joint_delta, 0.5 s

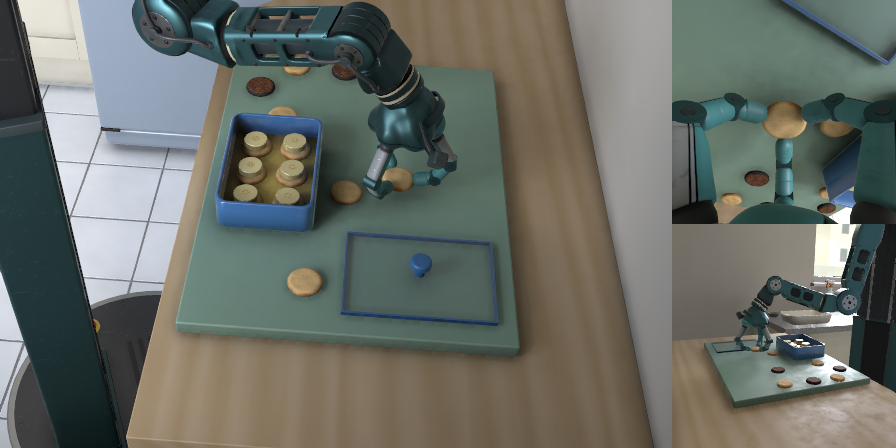R joints 44 5 103 12 -70 164, 377 -252 949, 0 2 -100, -89 46 1, 38, tips 0 -27 136, 24 14 136, -23 14 136. Torso joints 836. Base. Camera -48 -1098 1829, 26 65 -72, 94 -33 4

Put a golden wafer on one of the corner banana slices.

R575387718607308410485t500502499i496497498m504497498 B500500500
